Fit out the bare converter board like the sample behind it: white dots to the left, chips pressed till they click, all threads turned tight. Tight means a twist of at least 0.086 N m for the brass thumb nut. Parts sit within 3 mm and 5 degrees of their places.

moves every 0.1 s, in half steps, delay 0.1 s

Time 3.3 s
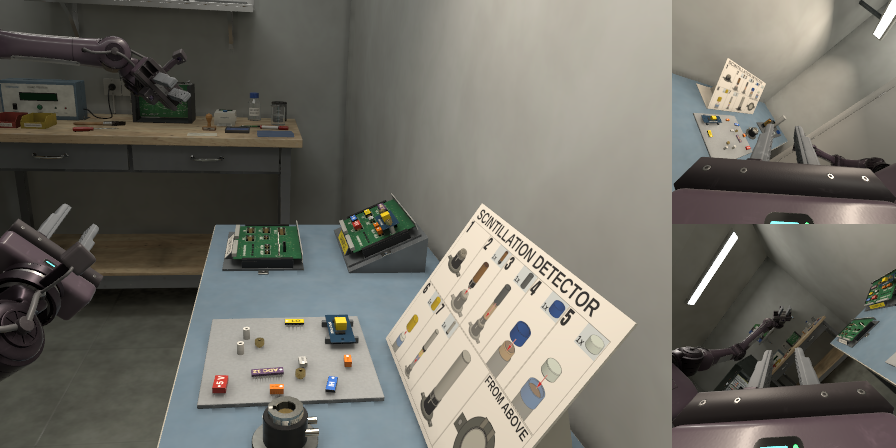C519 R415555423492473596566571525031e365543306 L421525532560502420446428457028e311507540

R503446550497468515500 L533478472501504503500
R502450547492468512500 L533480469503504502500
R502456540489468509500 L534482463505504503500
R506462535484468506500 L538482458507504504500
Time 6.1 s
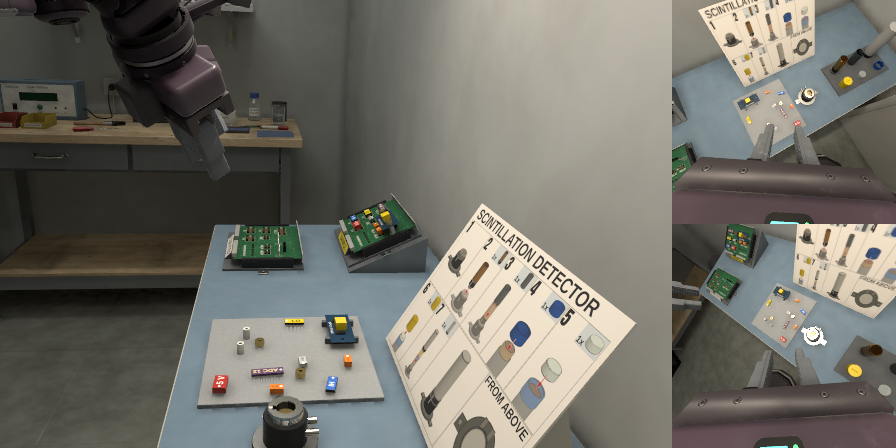C519 R463533390522585548570521432031e394487306 L452535452546586478455501411028e368485519

R492506461478506478500 L497498501
R493504471485504483500
R496502485
hold
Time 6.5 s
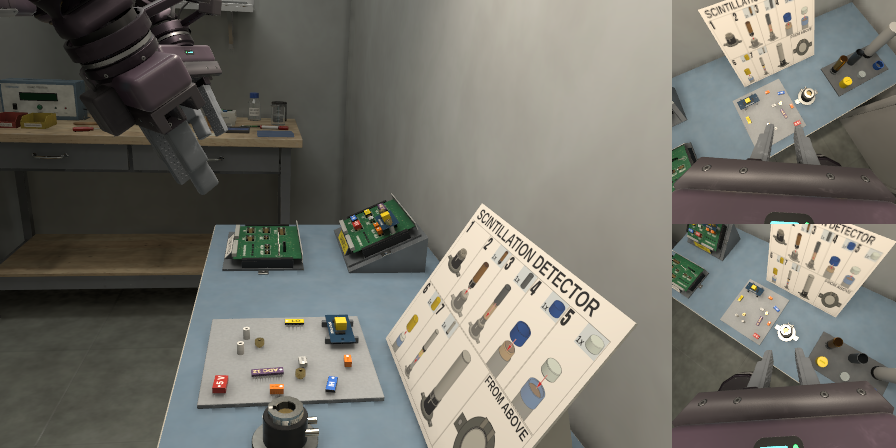C519 R462535382536587535569500427031e390487302 L452535452546586478455501411028e368485519

hold
hold
hold
hold
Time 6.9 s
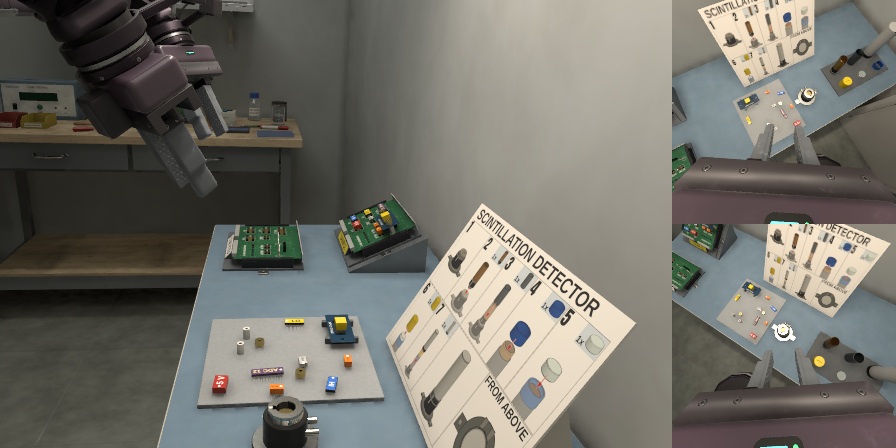C519 R462535382536587534569500427031e390487302 L452535452545586478455501411028e368485519

R494496501 L494498501
R493496503 L494498501
L494498501
hold
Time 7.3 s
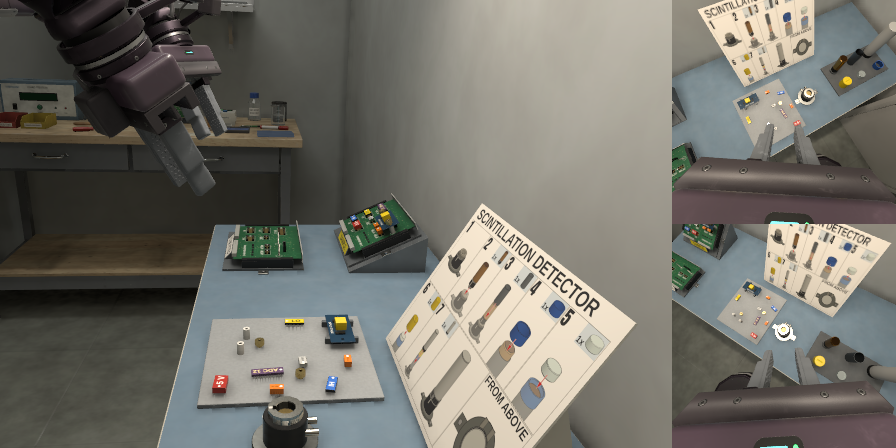C519 R462535382536587535569500427031e390487302 L452535452545586478455501411028e368485519

hold
L506522506
L515548510501498503500
R497498501 L517574511501496503500
L516590508
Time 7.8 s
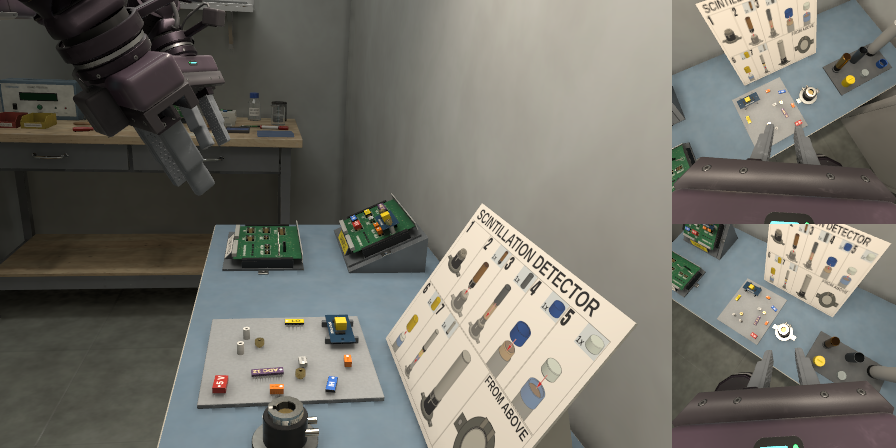C519 R462535382536587535569500427031e390487302 L454542453545587478456500410028e369489518

L512600508500498500500
L509600508501496503500
L507600507
L507600504
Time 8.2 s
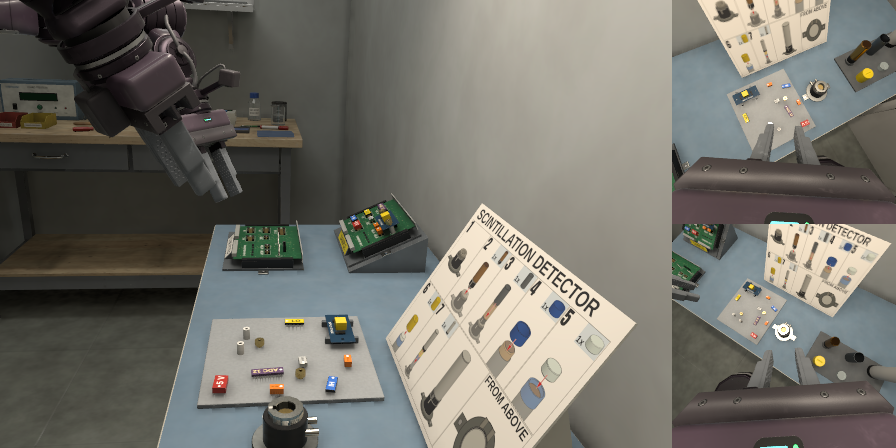C519 R462535382536587535569500427031e390487302 L458564455543588480458500409028e370499517

L505598503
L502598504500498500500e510536481
L502600504e510538478
L502600504500498500500
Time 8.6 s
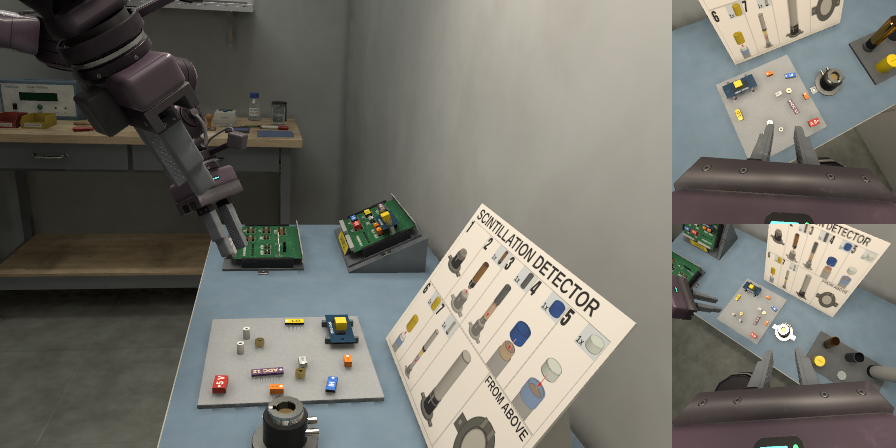C519 R462535382536587535569500427031e390487302 L459587456543588480459500409028e372508514

L501600503
L501596503500498500500
L499578502
L499556502
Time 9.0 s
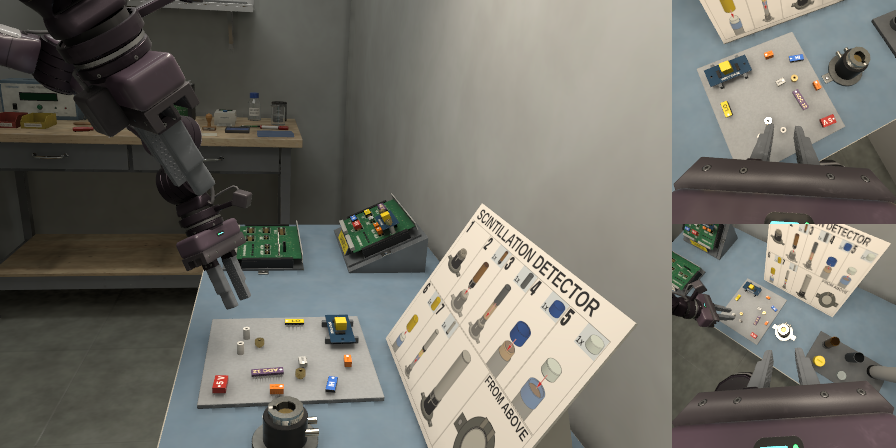C519 R462535382536587535569500427031e390487302 L460609456543588481460500408028e373518508

L499530502500500500500
hold
hold
L496496502
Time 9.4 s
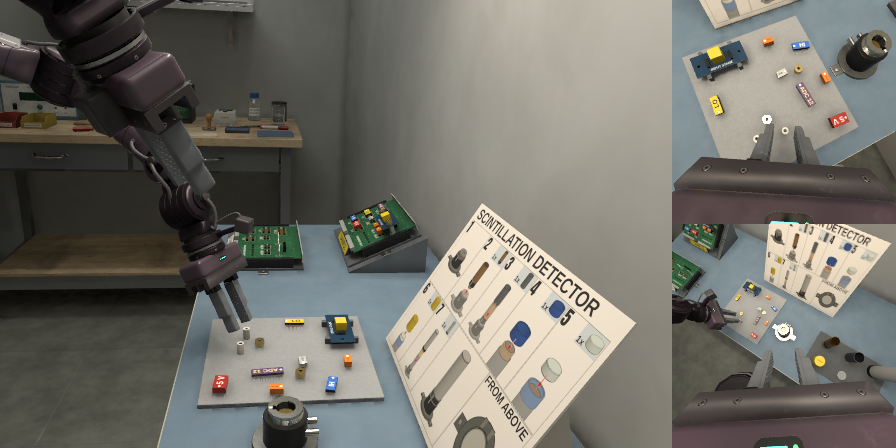C519 R462535382536587535569500427031e390487302 L460615456543588481460500408028e373520506

L497500501
L502512497
L506526492501498498500
L504532493
L499532497
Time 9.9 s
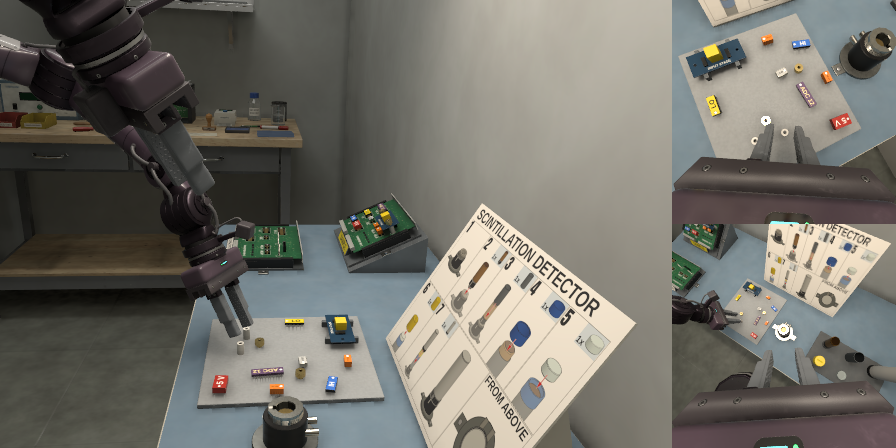C519 R462535382536587535569500427031e390487302 L462619455543588482461500408028e374523503

L497524501
L497516501
L496508502
hold
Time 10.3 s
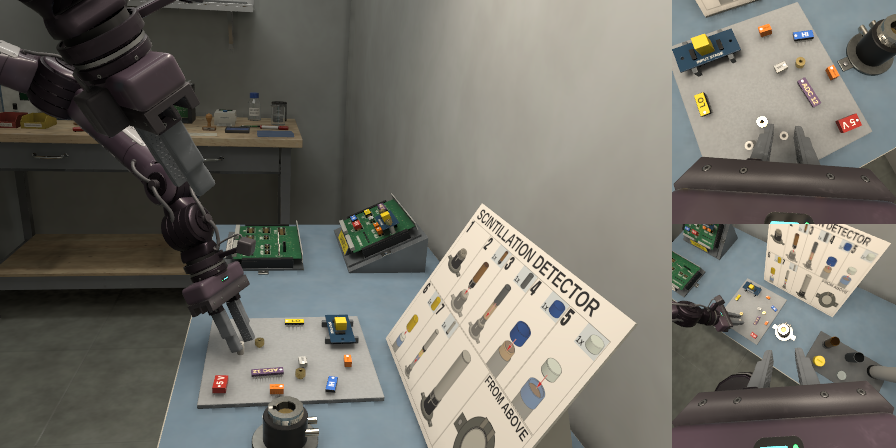C519 R462535382536587535569500427031e390487302 L462624455543588482461500408028e374525500

hold
L497498501500500500472
hold
hold
hold
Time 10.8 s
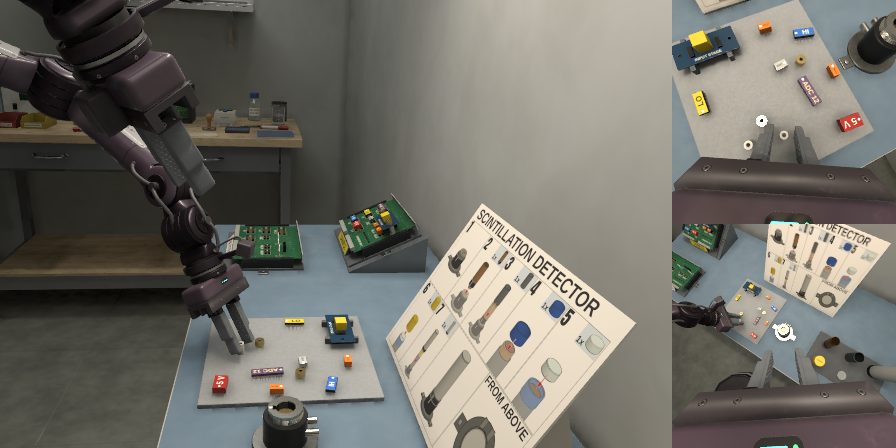C519 R462535382536587535569500427031e390487302 L462624455543588482461500408014e374525500

hold
hold
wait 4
L497488501
L497474501
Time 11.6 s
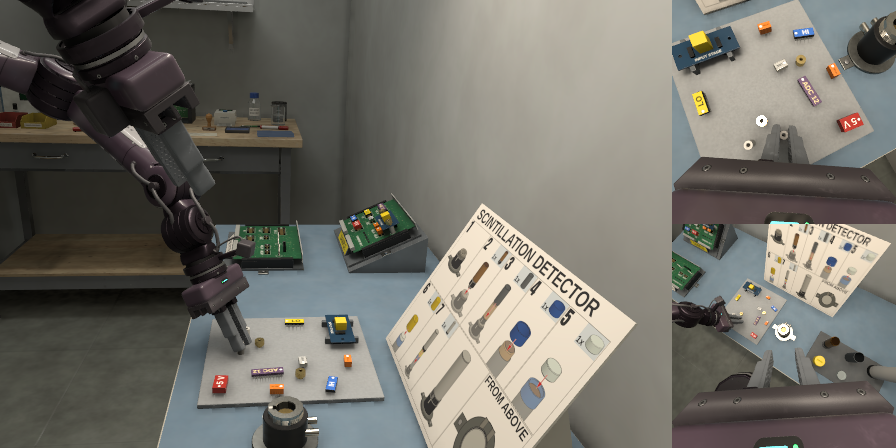C519 R462535382536587535569500427031e390487302 L461624455543588482461500408010e374524501

L498454503
L497436505500498500500
R496498502498500499500 L492416509498494499500
L486404517498490499500
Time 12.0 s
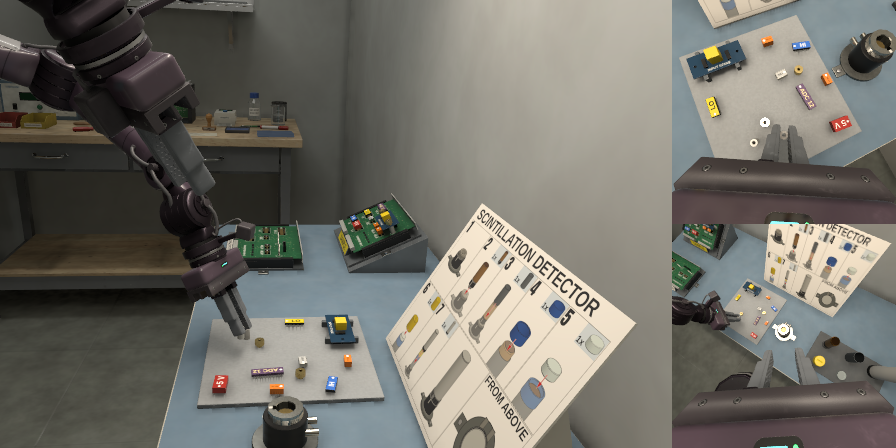C519 R462535382536587535569500427031e390487302 L461613455544588482462500407010e373518507

L480400527500490500500
L472404534500490500500
L466410544498488499500
L461416551498486499500
